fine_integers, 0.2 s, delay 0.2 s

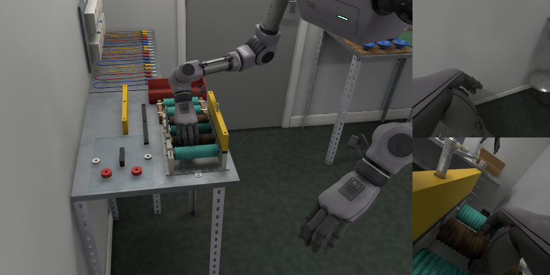R 357 -243 52, -3 16 -99, 32 94 14, 40, tips 15 19 124, 23 74 126, 5 75 125, -13 75 122, -33 72 109. L 355 387 235, 0 0 -100, -100 0 0, 96, tips 15 12 123, 26 -105 124, 5 -106 125, -16 -106 122, -40 -102 103. Base. Camera 840 729 836, -39 -71 -58, -88 47 2
35685,-24347,5192,-4957,-30372,-2350,4026,1543,1908,12439,2291,7395,12551,500,7474,12521,-1324,7462,12184,-3329,7194,10923,35536,38699,23514,22203,-22218,8,9600,1503,1196,12309,2592,-10541,12444,500,-10618,12530,-1612,-10632,12168,-3972,-10202,10319,0,0,0

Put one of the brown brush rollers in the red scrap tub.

35634,-24318,5472,-4946,-30649,-2242,2390,1731,4548,11736,2190,6087,12245,500,6760,12308,-1324,7157,12082,-3289,7078,10921,35529,38716,23526,22205,-22218,3,9600,1503,1195,12310,2592,-10541,12444,500,-10617,12530,-1611,-10632,12168,-3972,-10201,10319,9,-18,-1
